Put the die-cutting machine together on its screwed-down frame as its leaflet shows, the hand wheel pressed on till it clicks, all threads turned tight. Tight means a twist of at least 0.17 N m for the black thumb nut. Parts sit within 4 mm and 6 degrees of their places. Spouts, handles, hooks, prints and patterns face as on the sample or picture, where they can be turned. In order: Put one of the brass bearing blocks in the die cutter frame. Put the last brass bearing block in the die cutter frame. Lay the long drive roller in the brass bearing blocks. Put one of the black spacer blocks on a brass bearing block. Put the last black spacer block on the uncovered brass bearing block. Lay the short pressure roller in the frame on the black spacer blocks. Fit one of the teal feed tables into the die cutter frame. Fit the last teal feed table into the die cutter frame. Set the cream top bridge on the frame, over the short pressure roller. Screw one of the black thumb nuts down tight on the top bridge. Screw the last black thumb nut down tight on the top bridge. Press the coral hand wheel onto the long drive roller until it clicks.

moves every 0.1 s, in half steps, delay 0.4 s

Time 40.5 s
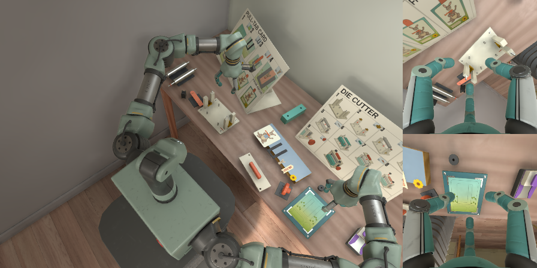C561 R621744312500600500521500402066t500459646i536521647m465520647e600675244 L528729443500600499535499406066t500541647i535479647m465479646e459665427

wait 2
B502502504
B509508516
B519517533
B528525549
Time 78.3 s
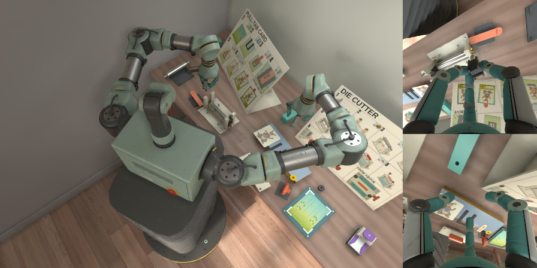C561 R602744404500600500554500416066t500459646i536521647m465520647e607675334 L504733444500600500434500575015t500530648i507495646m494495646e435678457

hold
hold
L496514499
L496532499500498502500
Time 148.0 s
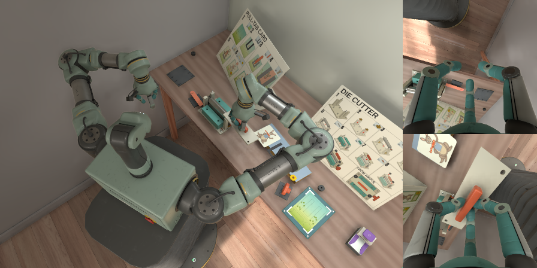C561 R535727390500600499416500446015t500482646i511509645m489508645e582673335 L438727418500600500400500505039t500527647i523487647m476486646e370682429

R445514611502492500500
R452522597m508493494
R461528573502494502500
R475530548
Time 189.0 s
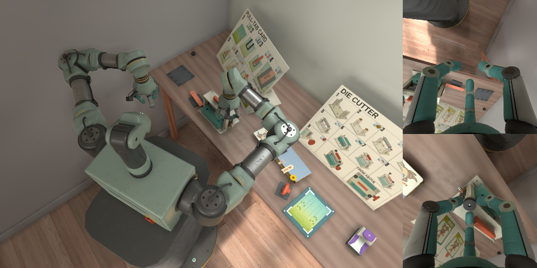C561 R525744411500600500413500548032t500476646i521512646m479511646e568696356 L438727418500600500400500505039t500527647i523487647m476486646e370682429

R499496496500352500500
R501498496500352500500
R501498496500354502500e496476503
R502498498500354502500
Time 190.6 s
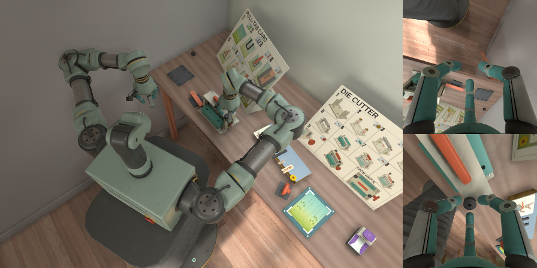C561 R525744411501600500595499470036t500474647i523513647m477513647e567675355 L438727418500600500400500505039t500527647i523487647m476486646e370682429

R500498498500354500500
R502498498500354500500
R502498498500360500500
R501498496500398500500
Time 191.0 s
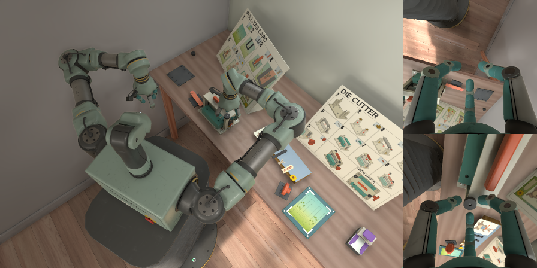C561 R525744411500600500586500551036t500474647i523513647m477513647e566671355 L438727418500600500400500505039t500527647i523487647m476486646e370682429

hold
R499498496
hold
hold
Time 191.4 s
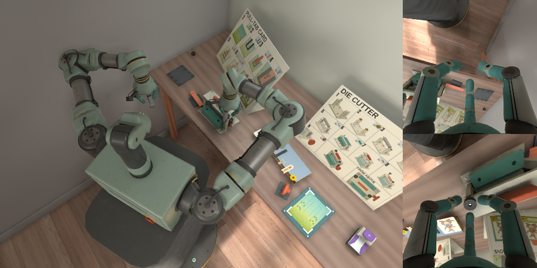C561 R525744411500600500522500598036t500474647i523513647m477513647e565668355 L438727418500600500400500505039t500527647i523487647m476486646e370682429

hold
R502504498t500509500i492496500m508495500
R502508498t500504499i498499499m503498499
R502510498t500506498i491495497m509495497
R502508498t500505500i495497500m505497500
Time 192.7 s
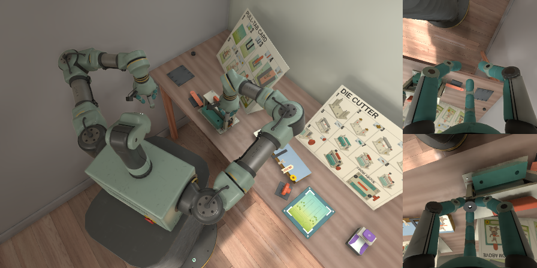C561 R525746411500600500519500598022t500481646i517509646m484510646e565668356 L438727418500600500400500505039t500527647i523487647m476486646e370682429

R500502498500650500500i482497492m513489492
R502500498500648500500e506532501
R501500496500648500500
R501502496500648500500
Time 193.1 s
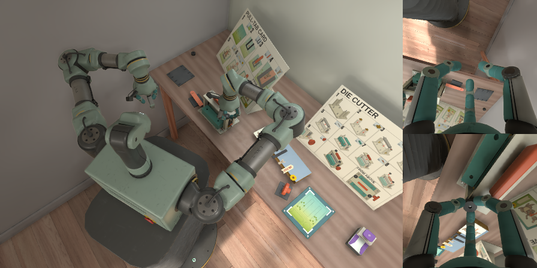C561 R525746411500600500583500556021t500482645i518507645m485510645e566671356 L438727418500600500400500505039t500527647i523487647m476486646e370682429

R501502496500650500500
R501500496500650500500
R501500496500648500500
R501502496500648500500
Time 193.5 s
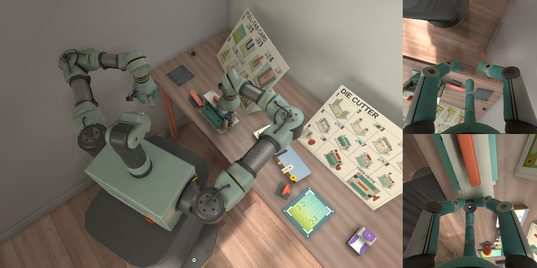C561 R525746411500600500597500476020t500482645i516509645m484509645e567675356 L438727418500600500400500505039t500527647i523487647m476486646e370682429

R499500496500648500500
R499502496500648498500
R499502496500648498500
R499502496500648498500e500542502
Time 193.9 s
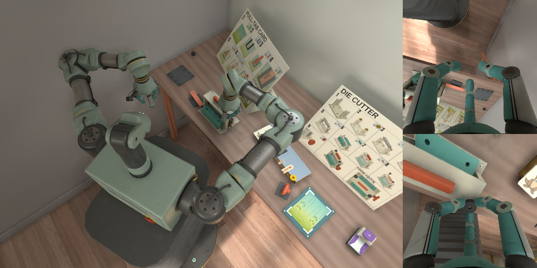C561 R525746411500600500547500412020t500482645i516509645m484509645e568680355 L438727418500600500400500505039t500527647i523487647m476486646e370682429

R499500496500648500500
R499502496500648500500
R499500496500648500500
R499502496500648500500
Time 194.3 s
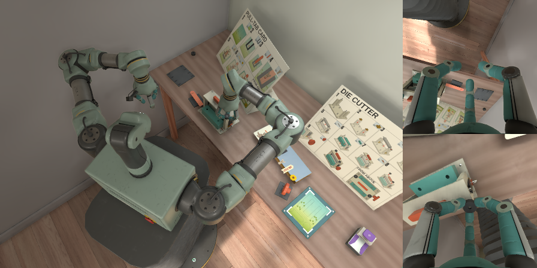C561 R525746411500600500466500406020t500482645i516509645m484509645e568684356 L438727418500600500400500505039t500527647i523487647m476486646e370682429

R499502496500648500500i485495493m516492492
R500502498500648500500
R500502498500648500500
R502502498500648498500
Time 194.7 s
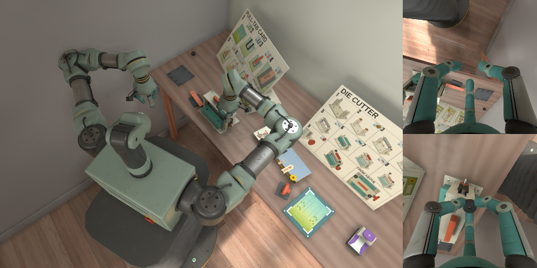C561 R525746411500600500407500462020t500482645i516509645m484509645e569690355 L438727418500600500400500505039t500527647i523487647m476486646e370682429

R500502498500648500500e487550505
R500502498500640500500
R502502498500602500500
R502502498500558500500
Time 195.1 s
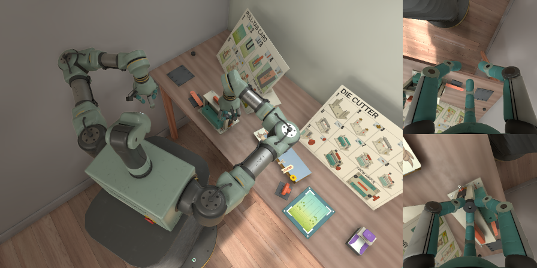C561 R525746411500600500415500552020t500482645i516509645m484509645e568698356 L438727418500600500400500505039t500527647i523487647m476486646e370682429

hold
Rm514490492
hold
hold
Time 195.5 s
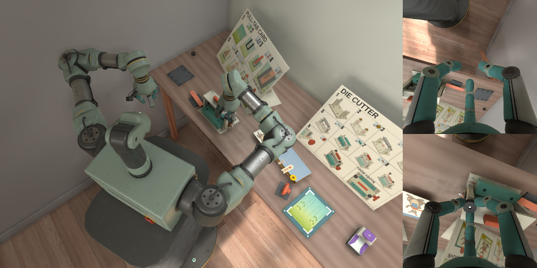C561 R525746411500600500460500592020t500482645i516509645m484509645e566703356 L438727418500600500400500505039t500527647i523487647m476486646e370682429

R502500498t500505498i492498497m508495496
R502498498t500501500i500499500m501500500
R502492498t500498500i501501500m499501500
R502486498500492500500t500497500i502501500m498501500
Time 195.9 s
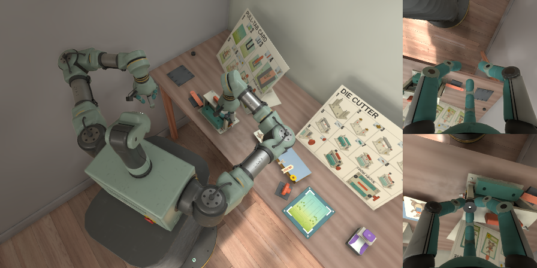C561 R525746411500600500465500594020t500482645i516509645m484509645e566704356 L438727418500600500400500505039t500527647i523487647m476486646e370682429

R502486498500452500500t500497500i502502500m498502500
R501488496500408500500m498501500
R499492496500372500500
R499494496500358500500t500498500i502501500m497501500
R500496498500354500500t500497501i503501501m497502501
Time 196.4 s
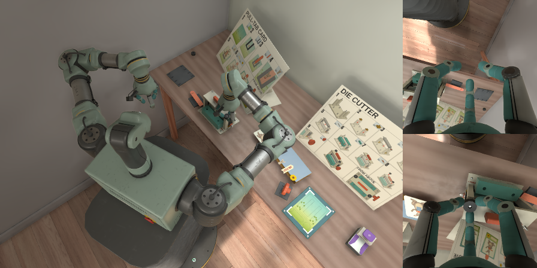C561 R525746411500600500463500593026t500479645i519510646m482510646e566703356 L438727418500600500400500505039t500527647i523487647m476486646e370682429

R502498498500354500500t500497501i503502501
R502498498500354500500
R501498496500354500500
R499498496500354500500t500499500e500472502
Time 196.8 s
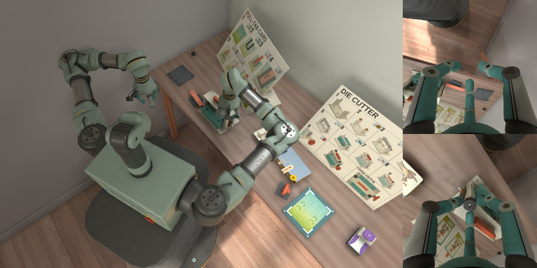C561 R525745411500600500413500548030t500477645i520511646m480512646e567697356 L438727418500600500400500505039t500527647i523487647m476486646e370682429

R499496496500352500500m499500500
R500496498500352500500
R502496498498352500500
R502498498498354500500
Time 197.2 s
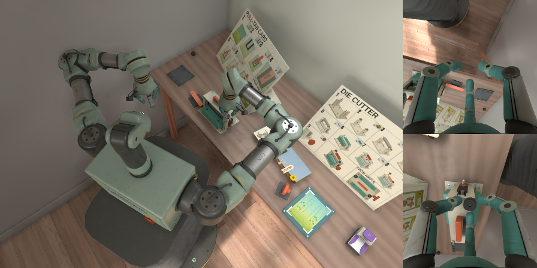C561 R525745411501600500405501468035t500475646i522513646m478513647e568690356 L438727418500600500400500505039t500527647i523487647m476486646e370682429

R501498496500354500500
R499498496500354502500
R501498496500352502500
R502498498500352500500
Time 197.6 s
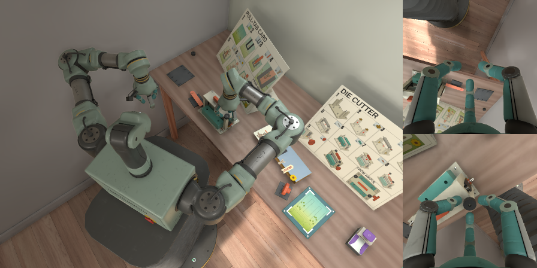C561 R525745411501600500461500408036t500474646i522513646m477513647e568685355 L438727418500600500400500505039t500527647i523487647m476486646e370682429

R502496498500352500500
R500496498500352500500
R500496498500354500500e495486503
R502498498500354500500
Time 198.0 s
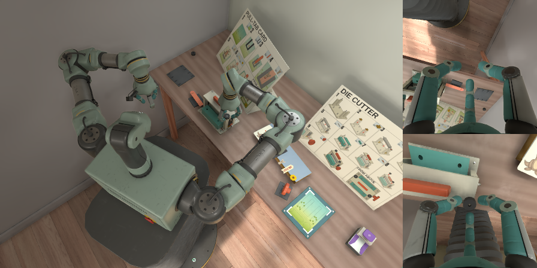C561 R525745411500600500542500409036t500474646i522513646m477513647e568679355 L438727418500600500400500505039t500527647i523487647m476486646e370682429

R501498496500354500500
R501498496500352500500
R500498498500352500500
R500498498498352500500
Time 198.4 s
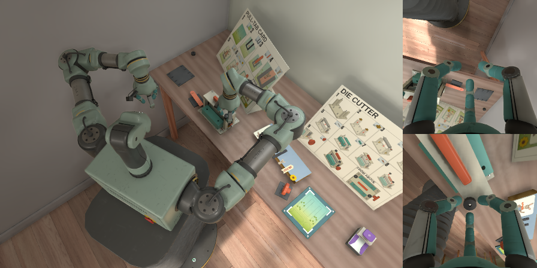C561 R525745411501600500595499470036t500474646i522513646m477513647e567675355 L438727418500600500400500505039t500527647i523487647m476486646e370682429

R502498498498352500500
R502496498498352500500
R499498496500360502500
R500498498500400502500
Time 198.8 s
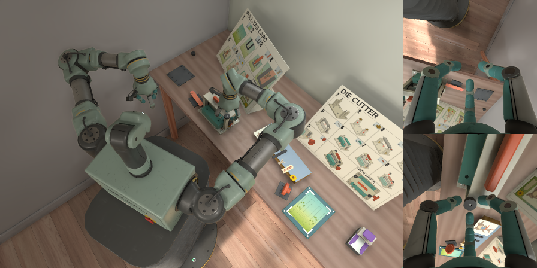C561 R525745411501600500580500560036t500474646i522513646m477513647e566671356 L438727418500600500400500505039t500527647i523487647m476486646e370682429

R499498496500444500500
R502498498500480500500
hold
hold
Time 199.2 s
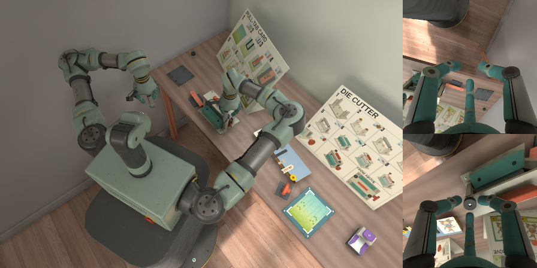C561 R525745411500600500522500598036t500474646i522513646m477513647e565668356 L438727418500600500400500505039t500527647i523487647m476486646e370682429

hold
R501502496t500508500i493496500m507496500
R501508496t500511500i490494500m511494500
R499510496t500511500i490494500
R499510496t500502499i496497498m505497498
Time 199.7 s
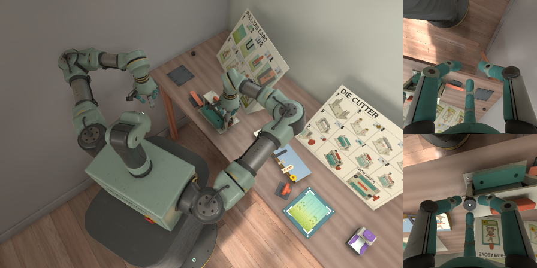C561 R525745411500600500506500600036t500474646i522513646m477513647e565668356 L438727418500600500400500505039t500527647i523487647m476486646e370682429

Rt500506496i490494494m510494494
R502510498500508500500t500512493i484491489m517491489
R502506498500546500500
R499506496500592500500
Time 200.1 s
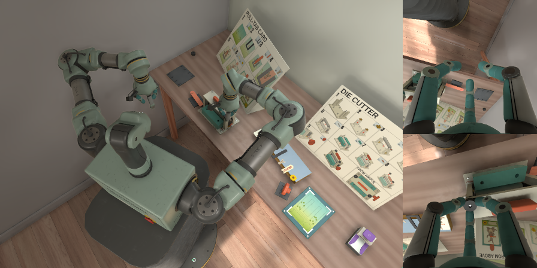C561 R525745411500600500507500600022t500481647i517510648m483509648e565668356 L438726418500600500400500505039t500527647i523487647m476486646e370682429

R499504496500626500500m515492492
R499504496500642500500i484492492
R500504498500648500500
R500504498500650500500e505532503
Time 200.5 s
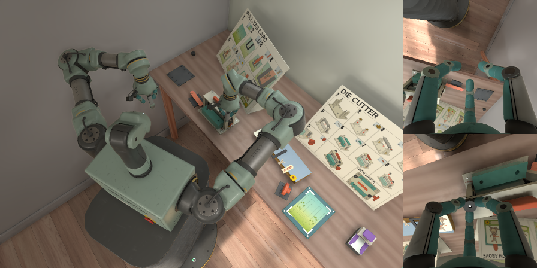C561 R525746411500600500519500598020t500482645i516509645m485509646e565669356 L438727418500600500400500505039t500527647i523487647m476486646e370682429

R500504500500650500500i482494491m512489492
R500504500500650500500
R502504500500650500500
R502504498500650500500i481496492m511487493
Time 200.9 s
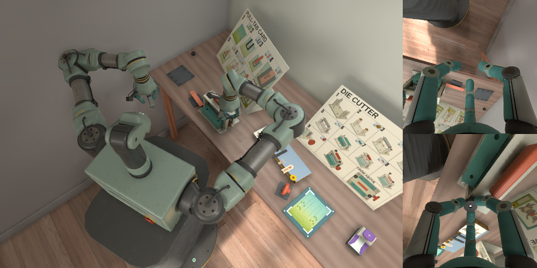C561 R525746411500600500588500548020t500482645i518508646m486510645e567672356 L438727418500600500400500505039t500527647i523487647m476486646e370682429

R502504498500650500500i480499492m509484493
R504504499500650498500i479501492m507483493
R504504499500650498500i477503492m506481493
R504504499500652498500i476505492m505480493
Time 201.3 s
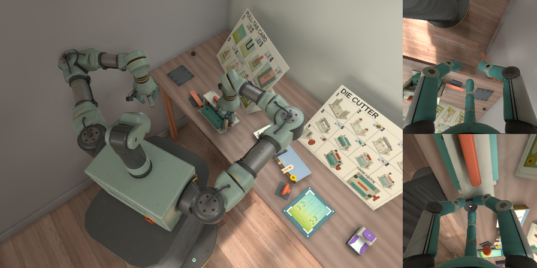C561 R525746411500600500597500477020t500482645i519504645m488513645e567675356 L438727418500600500400500505039t500527647i523487647m476486646e370682429

R504502497500652500500t501511495i476507492m504478493e502540502
R505504497500650500500
R505502495500638500500
R505502495500618500500t501510495i475511492m502475492
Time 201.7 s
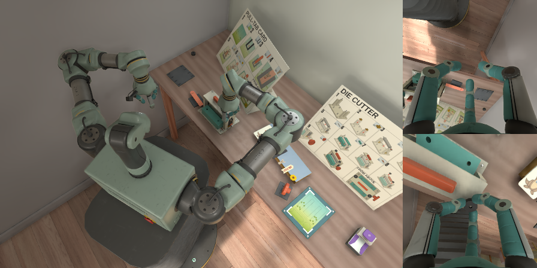C561 R525746411500600500540500408020t500483645i520501645m491515644e568680356 L437727418500600500400500505039t500527647i523487647m476486646e370682429

R507502493500582500500t501510495
Rt502511494
Rt502512494i480514495m499473494
Rt502512494m499473494
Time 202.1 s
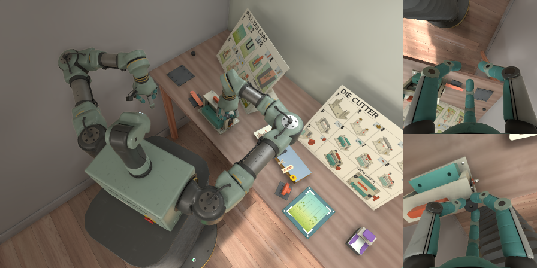C561 R525746411500600500473500404021t500483645i520498644m495517644e568685356 L437727418500600500400500505039t500527647i523487647m476486646e370682429

Rt502511495
Rt502511495
R499500496498526500500t502512494
R499500496498562500500t502512494
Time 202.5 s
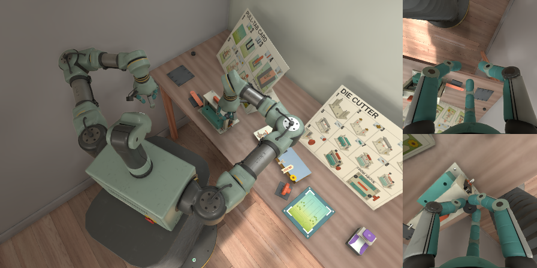C561 R525747411500600500450500414019t500483645i516496643m495518643e569687355 L438727418500600500400500505039t500527647i523487647m476486646e370682429

R499500496500578500500t502511495
R499500494500560500500t502511495
Rt502510495
R498500492498514500500t502511495
Rt502512494i484517497
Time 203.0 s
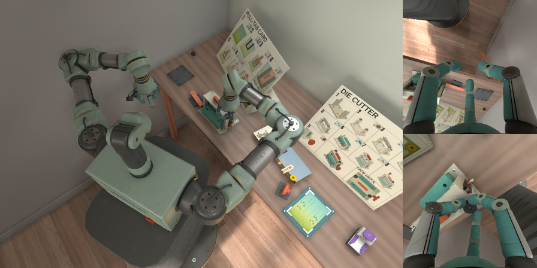C561 R525747411500600500441500419019t500483645i516495643m496519643e569687355 L438727418500600500400500505039t500527647i523487647m476486646e370682429

Rt502512494i486518498m498471494
Rt501509496i491512499m499478496
Rt500503499i498502500m501495499
Rt500499500i500501500m499500500
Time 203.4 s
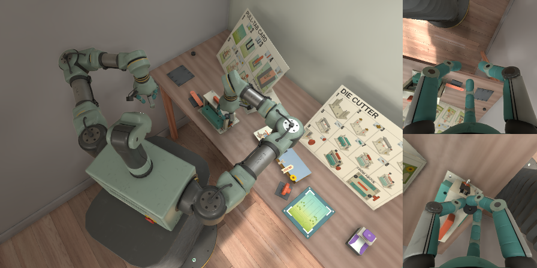C561 R526747411500600500423500437018t500483645i512493641m496520643e569689355 L438727418500600500400500505039t500527647i523487647m476486646e370682429

R495498497t500498500i501502500m497501500
Rt500497500i502504500m495501501
Rt500496500i503505500m494501501
Rt500488501i512517504m484499503
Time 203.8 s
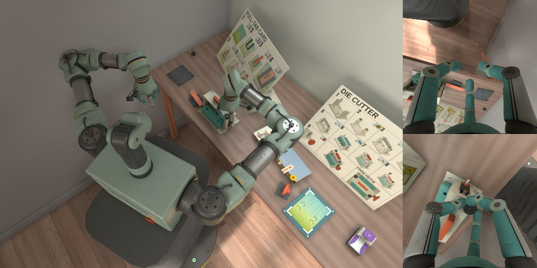C561 R526747411500600500422500438019t500483645i513492641m497521642e569689355 L438727418500600500400500505039t500527647i523487647m476486646e370682429

Rt500485501i515521505m485498503
Rt500485502i516521505m487497503
Rt500489502i506515503m491495502
Ri499506501
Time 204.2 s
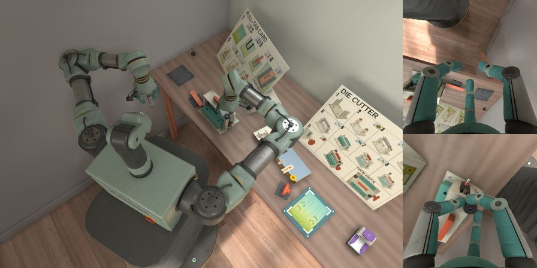C561 R526747411500600500422500438025t500480645i517493640m493522643e569689355 L438727418500600500400500505039t500527647i523487647m476486646e370682429

Ri495501501m496497501
R502498498
R502488498t500498501
R502478498t500500501i499499500m499499500
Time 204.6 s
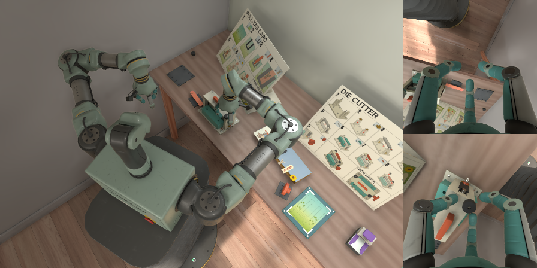C561 R525747411500600500422500438049t500466646i531514646m478519646e569689355 L438727418500600500400500505039t500527647i523487647m476486646e370682429

R500464498t500504500
R499458496t500507500
R499458496500498500500t500506499
R501464496
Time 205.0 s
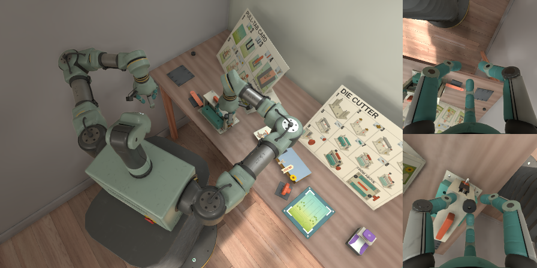C561 R525746411500600500422500438049t500463647i526515647m475516647e569689355 L438727418500600500400500505039t500527647i523487647m476486646e370682429

R502468498500494500500
R500468498500492500500
R500472498500492500500
R500480498500494500500
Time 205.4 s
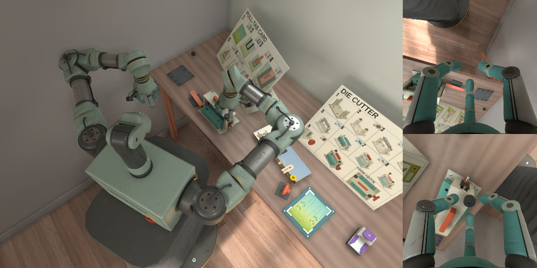C561 R525740411500600499422500438045t500469647i526515647m474515647e568684355 L438727418500600500400500505039t500527647i523487647m476486646e370682429

hold
hold
hold
B500500499
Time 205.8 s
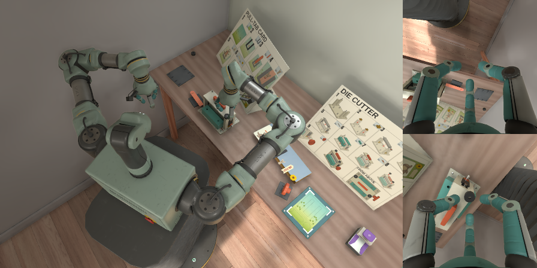C561 R525736411500600499424500435044t500470646i526515647m474515647e568681355 L438727418500600500400500505039t500527647i523487647m476486646e370682429

B503502493
B507505481
R502498498 B512510466
B517513452
B522516440
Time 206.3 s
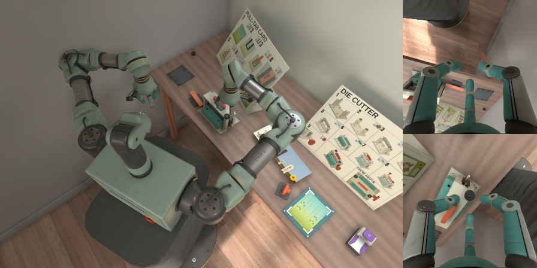C561 R525735411500600499425500434044t500470646i526515647m474515647e568680355 L438727418500600500400500505039t500527647i523487647m476486646e370682429

B525517432
B527519426
B529520423
B529520422
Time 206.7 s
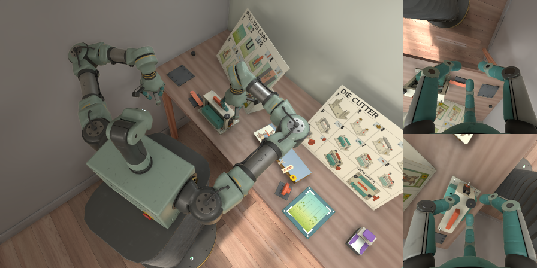C561 R533735409500600500420500441044t500470646i526515647m474515647e571680351 L446726424500600500401500514039t500527647i523487647m476486646e380682441

B528519424
B525518430
B522516439
B518513450
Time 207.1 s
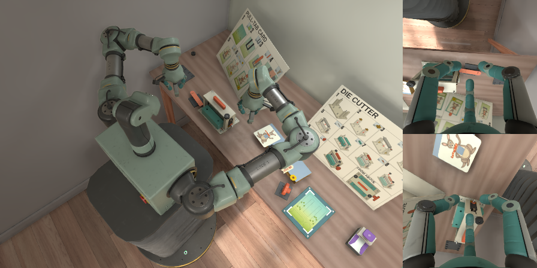C561 R551735404500600499409500459044t500470646i526515647m474515647e576680338 L469727436500600500406500534039t500527647i523487647m476486646e408682466

B514510462
B509506476
hold
hold
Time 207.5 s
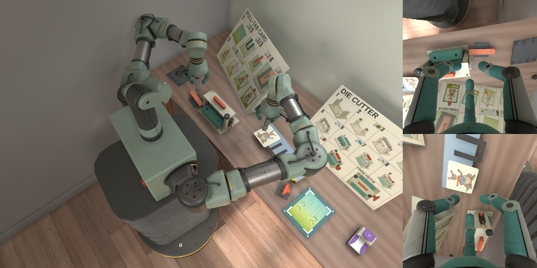C561 R567735395500600499402499478044t500470646i526515647m474515647e578680325 L494727443500600500415500552039t500527647i523487647m476486646e440682485

hold
hold
hold
hold
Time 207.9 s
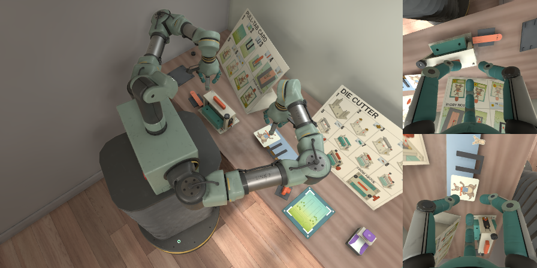C561 R573735390500600499401499486044t500470646i526515647m474515647e578680320 L503727444500600500419500559039t500527647i523487647m476486646e453682490

hold
hold
hold
L504500516500498500500
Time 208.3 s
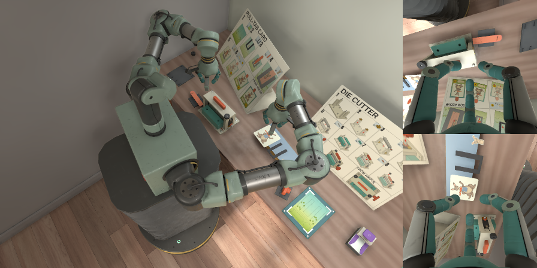C561 R572735390500600499401500485044t500470646i526515647m474515647e578680320 L503726443500600500419500559039t500527647i523487647m476486646e453682490

L509502538500494500500
L515510572500488500500
L514516598500484500500
L510524619501480499500
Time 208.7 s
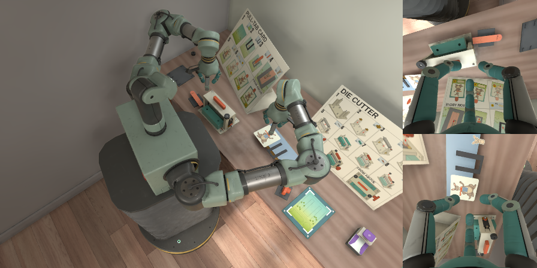C561 R572735390500600499401500485044t500470646i526515647m474515647e578680320 L503727443500600500419500559039t500527647i523487647m476486646e452682490

L504530627501478499500
L498532630501478499500
L493534630501478501500
L487534630503478500500
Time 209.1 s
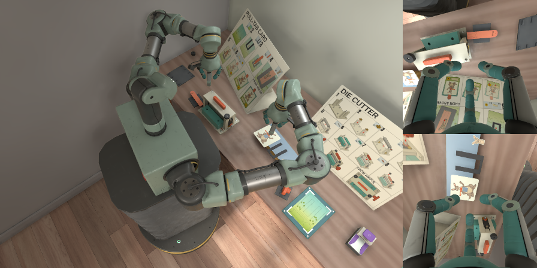C561 R573735390500600499401500485044t500470646i526515647m474515647e578680320 L505728453500600499416500554039t500527647i523487647m476486646e447683491

L483536628503478500500
L478536627503480500500
L476538627501480499500
L470536627501478499500
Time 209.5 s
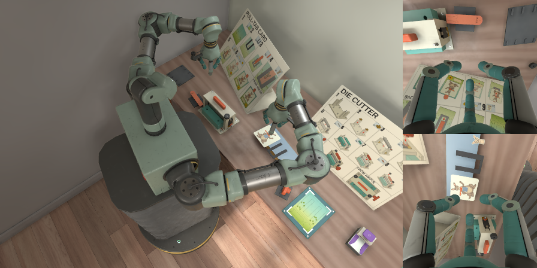C561 R572735390500600499401500485044t500470646i526515647m474515647e578680320 L506734475500600499410500544039t500527647i523487647m476486646e438686491

L466538625501478499500
L462536624503478500500
L457538622503478500500
L452536620503478500500
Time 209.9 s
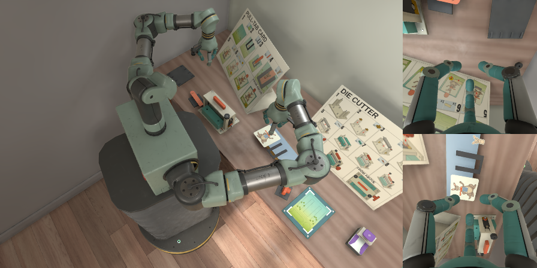C561 R572735390500600499401500485044t500470646i526515647m474515647e578680320 L503740496500600499405500532039t500527647i523487647m476486646e433688491

L446534614501480501500
L445530601501482501500
L445524587503484500500
L451516564501486499500
